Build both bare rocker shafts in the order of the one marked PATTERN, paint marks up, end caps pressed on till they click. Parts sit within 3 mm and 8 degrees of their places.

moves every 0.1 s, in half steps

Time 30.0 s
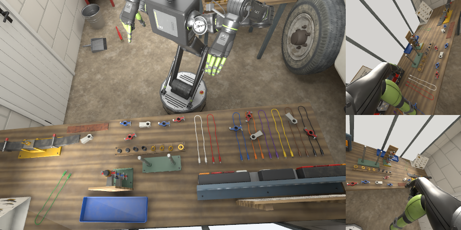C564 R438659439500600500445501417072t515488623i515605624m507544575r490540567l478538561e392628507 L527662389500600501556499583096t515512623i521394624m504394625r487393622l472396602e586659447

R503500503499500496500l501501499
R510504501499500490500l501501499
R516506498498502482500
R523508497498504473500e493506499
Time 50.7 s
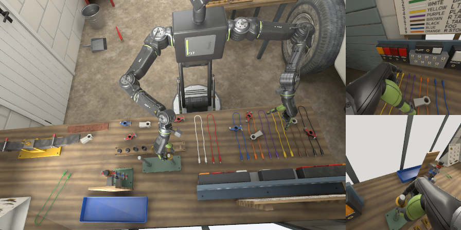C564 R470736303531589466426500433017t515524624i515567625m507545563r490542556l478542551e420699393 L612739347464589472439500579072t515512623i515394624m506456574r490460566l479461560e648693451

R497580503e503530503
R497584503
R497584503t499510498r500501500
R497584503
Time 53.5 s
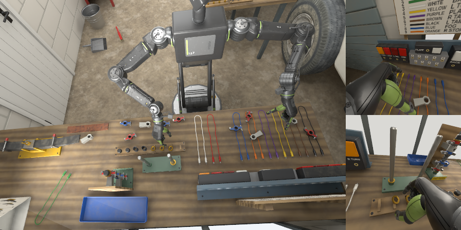C564 R463768336541589481458500409032t514514624i515579625m507543574r490541566l479539560e396708417 L612739348464589472439500579072t515512623i515394624m506456574r490460566l479461560e648694451

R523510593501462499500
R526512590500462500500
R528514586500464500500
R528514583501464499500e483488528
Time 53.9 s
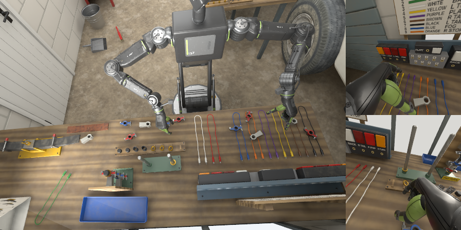C564 R469770356544589493485499401032t514514624i515579625m507543574r490541566l479539560e390707426 L612739348464589472439500579072t515512623i515394624m506456574r490460566l479461560e648694450

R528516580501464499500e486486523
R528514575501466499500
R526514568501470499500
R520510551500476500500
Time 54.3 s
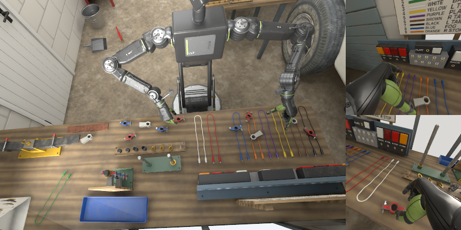C564 R475774373545589505511500401032t514514624i515579625m507543574r490541566l479539560e388705431 L612739347464589472439500579072t515512623i515394624m506456574r490460566l479461560e648694450

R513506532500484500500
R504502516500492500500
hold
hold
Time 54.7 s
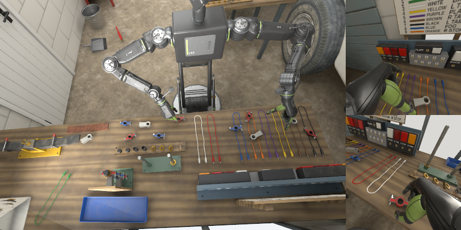C564 R477775377544589508518500402032t514514624i515579625m507543574r490541566l479539560e387705432 L612739347464589472439500579072t515512623i515394624m506456574r490460566l479461560e648694450

R504518490t500504500i500496500
R508536480501502499500t501505500i501495500l500500499
R508540486i500497500l500501500
R501534496t501505500i501496500l500500499
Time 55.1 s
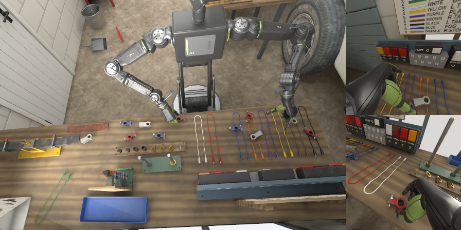C564 R479781374545589508518500402026t515518624i515575625m507543574r490541566l479539559e390709428 L612739347464589472439500579072t515512623i515394624m506456574r490460566l479461560e648694450

R499522501499500501500t500504500i500496500l500500501
R499510504t500504500i500496500
Rt500504500i500496500
R499500501t500504500i500496500
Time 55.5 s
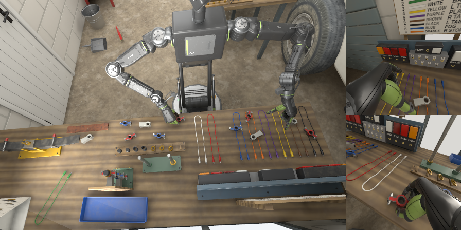C564 R478785374545589508518500402019t515523624i515570625m507543574r490541566l479539560e391711428 L612739348464589472439500579072t515512623i515394624m506456574r490460566l479461560e648694450

Rt500504500i500496500
Rt500504500i500496500l500500499
Rt500504499i500496499
Rt500511497i501490497m500500498r500500498l501500497
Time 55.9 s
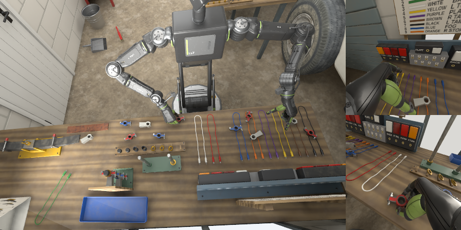C564 R478785374545589508518500402015t515525625i515568625m507543574r490541566l478539559e391711428 L612739347464589472439500579072t515512623i515394624m506456574r490460566l479461560e648694450

R499496501t501517495i502484495m500500497r500500497
R499482501m500500497r500500497l501501497
R499464499500502500500t501517496i502484496m500500497r500500497l501500497
R499440490500504500500m500500497r500500497l501500498
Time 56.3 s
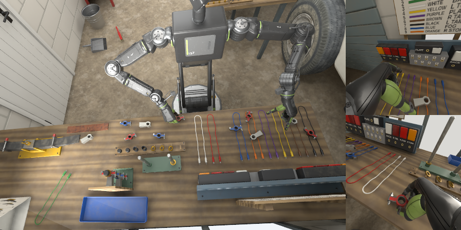C564 R478780374544589508517500401014t515527624i515567625m507543570r490541562l479539556e390709428 L612739347464589472439500579072t515512623i515394624m506456574r490460566l479461560e648694450

R496420479500508500500m500500497r500500497l500500498
R488408461500510500500e494458494
R483410444500510500500m500500497r500501497l500500498e498456487
R480416429500512500500e501460482
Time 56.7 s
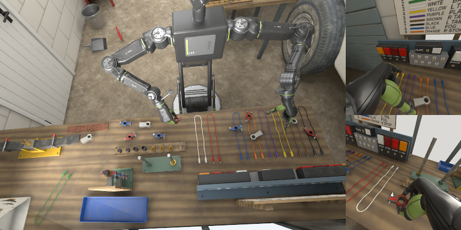C564 R475761363545589504509500400014t515527624i515567625m507543566r490541559l479539553e389701427 L612739348464589472439500579072t515512623i515394624m506456574r490460566l479461560e648693450

R480422424500512500500m500500497r500501498l500501498
R480426421500510500500
R479426418499512499500m500501498r499501498
R479430415499512499500
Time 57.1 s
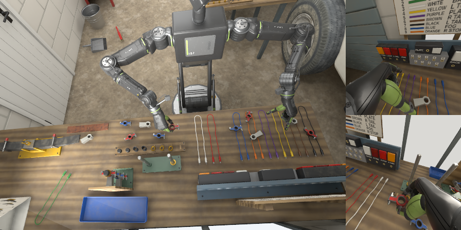C564 R471745345546589500500500400014t515527624i515567625m507544564r490542557l478540552e391695422 L612739347464589472439500579072t515512623i515394624m506456574r490460566l479461560e648694450

R481430414500512500500m500501499r500501499l500501499
R482430415500512500500
R484432417499510501500e529474456
R485434421499510501500e535472456
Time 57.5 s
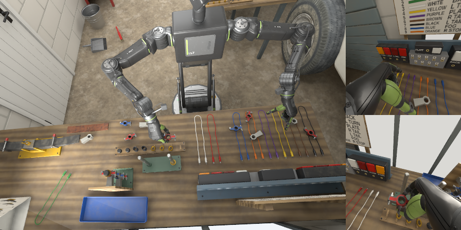C564 R468730325545589497493500400014t515527624i515567625m507545563r490543556l478541551e397690412 L612739347464589472439500579072t515512623i515394624m506456574r490460566l479461560e648693451

R487438428497510500500e535474459
R490452445499508499500
R493462462500506500500
R496478482
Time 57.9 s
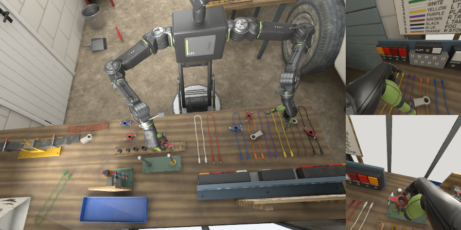C564 R466721314545589495488501401014t515527624i515567625m507545563r490543556l478541551e403686405 L612739347464589472439500579072t515512623i515394624m506456574r490460566l479461560e648694451

hold
hold
hold
R508500472499498501500
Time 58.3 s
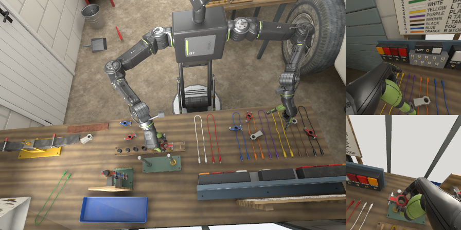C564 R466721313545589495487500401014t515527624i515567625m507545563r490543556l478541551e404685405 L612739348464589472439500579072t515512623i515394624m506456574r490460566l479461560e648694451

R516500443500496500500
R519502446500496500500
R511504466
R504504484
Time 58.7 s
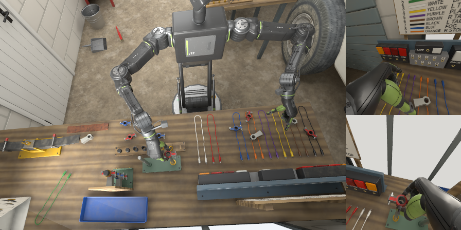C564 R470722302545589496490501401014t515527624i515567625m507545563r490543556l478541551e412686397 L612739347464589472439500579072t515512623i515394624m506456574r490460566l479461560e648694451

R499504499499500499500
R496508504
R497510503
R499514501
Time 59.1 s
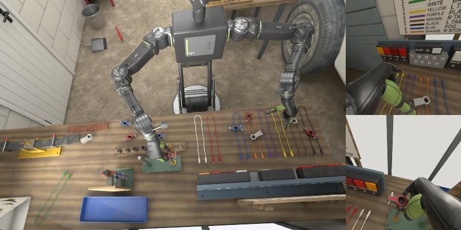C564 R470724303545589495490500401014t515527624i515567625m507545563r490543556l478541551e413688397 L612739348464589472439500579072t515512623i515394624m506456574r490460566l479461560e648694451

R499522501
R497538503
R497554503
R497570503e503526497
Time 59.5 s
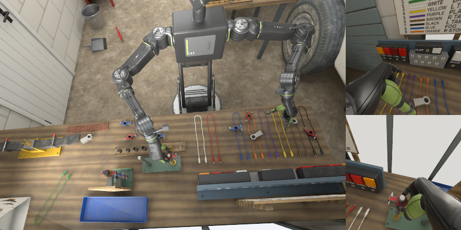C564 R470734303545589496490500401014t515527625i515567625m507545563r490543556l478541551e412692397 L612739347464589472439500579072t515512623i515394624m506456574r490460566l479461560e648694451

R499578501e506528497
R500582503e507536499
R499584504e510538496
R497584503500498500500e513538496
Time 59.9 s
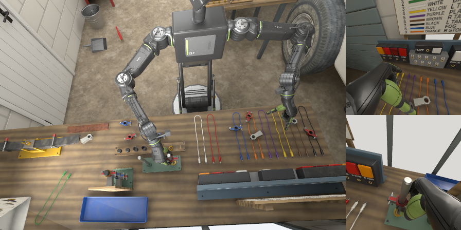C564 R470753303545589496490500401014t515527625i515567625m507545563r490543556l478541551e413699397 L612739347464589472439500579072t515512623i515394624m506456574r490460566l479461560e648693451

R499580501
R499582504
R499578504
R500560503
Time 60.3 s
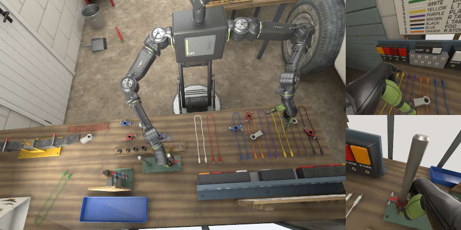C564 R470771303545589496491500400014t515527625i515567625m507545563r490543556l478541551e417708396 L612739347464589472439500579072t515512623i515394624m506456574r490460566l479461560e648694451

R499538501t500512497i502488497
R497520503t500504499i501496499
R499506504t500499500i500501500
R499504504t500497500i500503500
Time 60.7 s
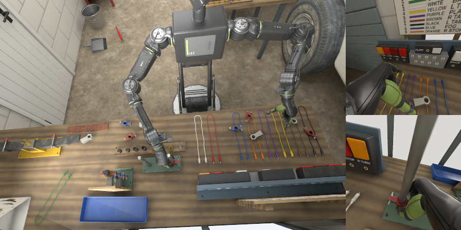C564 R470775303546589496490500400016t515526625i515569625m507545563r490543556l478541551e418711396 L612739348464589472439500579072t515512623i515394624m506456574r490460566l479461560e648694451

Rt500495500i500505500
Rt500492500i500507500m500499505r500500503l500500503
R499496501t500494500i500505500m500500506r500499504l500499503
Rt500497500i500502500m499500507r500498507l501498506
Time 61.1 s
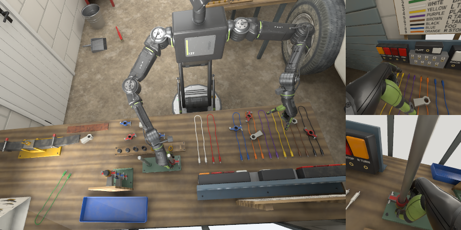C564 R470776303545589496490500400027t515518625i515575625m507544568r490542559l478541554e419711396 L612739347464589472439500579072t515512623i515394624m506456574r490460566l479461560e648694451

Rm499500506r500499504l500499503
Rm500499505r499500503l500500503
R499496501m500500502r500500502l500500502
Rm500500502r500500502
Rr500500502
Rr500500502l501500501
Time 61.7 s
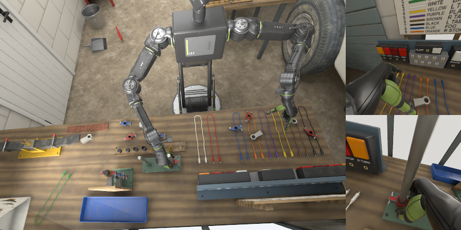C564 R470775302545589496490500400026t515518625i515575625m506543574r490541565l478540558e419711396 L612739347464589472439500579072t515512623i515394624m506456574r490460566l479461560e648694451

Rr500499501
R497490503t500497500i500503500 L504502504500492500500t500489501i500511501
R493480504 L518514507500480500500
R482470504 L527522510500470500500t500486501i500513501
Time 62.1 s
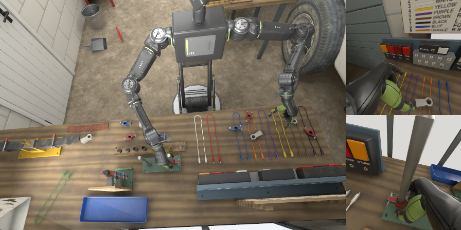C564 R469773303545589496490500400030t515516625i515578625m506543574r490540566l479540559e418710396 L615741348467589469431500573056t515502624i515405625m506456574r490460566l479461560e648694451

R466464506l500499501 L528524511500466500500t500488500i500513500
R455458517500504500500t500504500i500497500e462470522 L527526512500464500500t500487500i500513500
R456450539500512500500t501510499i501491499m500500498r500500498l500500499 L527526512500464500500t500488500i500511500
R454440556500520500500t500504500i500496500m500500499r500501500l500501500 L528526514500464500500t500490500i500508500m500500499r500500499l500500499
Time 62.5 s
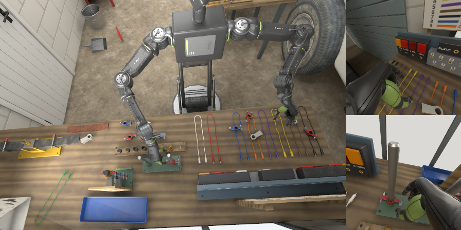C564 R460763308545589493484500401022t515521624i515573625m506543573r490540565l479539559e409704401 L622748350476589461414500551034t515487624i515420625m506456574r490460566l479461560e648695450

R448434567500524500500t500498500i500501500m500500501r500500501l501500500 L530524515500464500500t500498500i500503500m499500500r499500500l501500500
R444434571500526500500m500500501l500500501 L528524517500464500500t500496500i500506500m499500500r499500500l501500500
R441438571500528500500 L528526517500464500500t501485497i501516497m500500497r500500498l500500498
R437444570501528499500t500499500 L528526517501464499500t500500499i500498500m501500500r500500501l500500501
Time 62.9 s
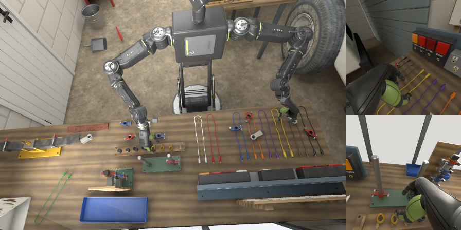C564 R447750323542589483464499407027t515518624i515576625m506543574r490540566l479539560e394697416 L629754353488589456403500526017t516477623i516432624m506456572r490460565l479461558e647697448

R433448566501526499500 L528526517501464499500t500504500l500500501
R430452563501522499500 L530526521500464500500i499490501m500500502
R433458557500518500500 L531526522500466500500e496504484
R441464549500514500500 L533526524500464500500
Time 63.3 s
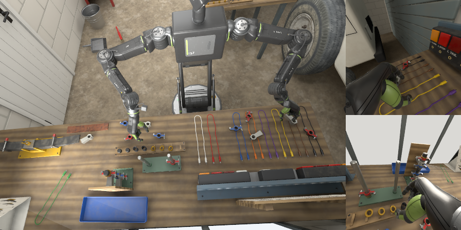C564 R432740335539589476449499414027t515518624i515576625m506543574r490540566l478539560e386693433 L637760357500589454400500499030t515484624i515422625m506457574r490460566l479461560e646699445

R455472537503510500500 L534526525500464500500
R472482523 L537532528501464499500
R487492510500502500500 L540532528501464499500
L541532532500464500500
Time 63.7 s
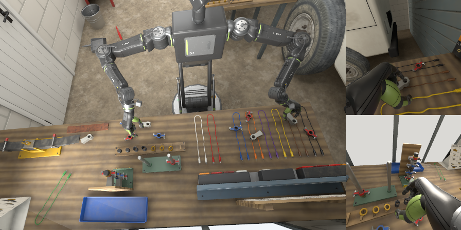C564 R427737339538589475446500416027t515518624i515576625m506543574r490540566l478539560e383692440 L646767363513589456404500472030t515484624i515422625m506457574r490460566l479461560e645701443

L544534535500464500500
L543530534500470500500
L536524529500476500500
L523514520500484500500
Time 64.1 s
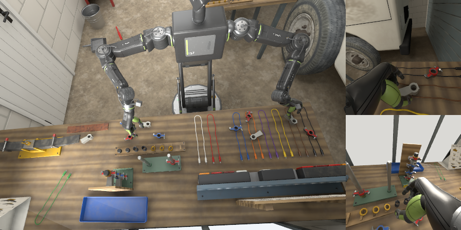C564 R427737339538589475446500416027t515518624i515576625m506543574r490540566l478539560e383692440 L654773370522589460412500452030t515484624i515422625m506456574r490460566l479461560e645703443

hold
hold
L499498501
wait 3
R501500501 L501498501
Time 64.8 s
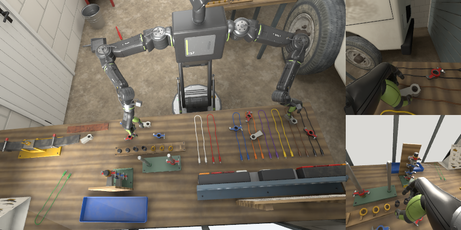C564 R427737339538589475446500416027t515518624i515576625m506543574r490540566l478539560e383692440 L655774370523589460413500451030t515484624i515422625m506457574r490460566l479461560e645704443

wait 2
L500498503
hold
L499502501t500496500i500504500
L496520499t500494500i500505500r500500499l500500499
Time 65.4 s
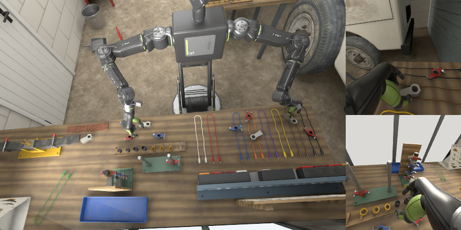C564 R427737339538589475446500416027t515518624i515576625m506543574r490540566l478539560e383692439 L655775370523589460413500451027t515483624i515424625m506457574r490460566l479461560e645704443

L494538497t500497500i500504500
L496542499t500494499i500506499m500500499
L497536500t500497500i500504500m500500501l501500500
L500524503t500497500i500504500r500500501
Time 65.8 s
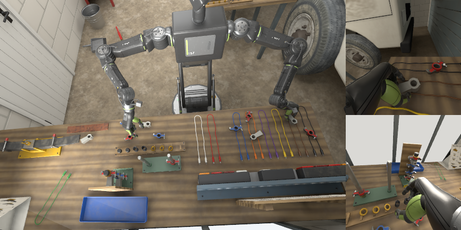C564 R427737339538589475446500416027t515518624i515576625m506543574r490540566l478539560e383692439 L654784369523589461413500451019t515477624i515429625m506457574r490460566l479461559e643708440

L500512503t500498501m500500501
Lt500497500i500503500
Lt500497500i500503500
Lt500496500i500503500
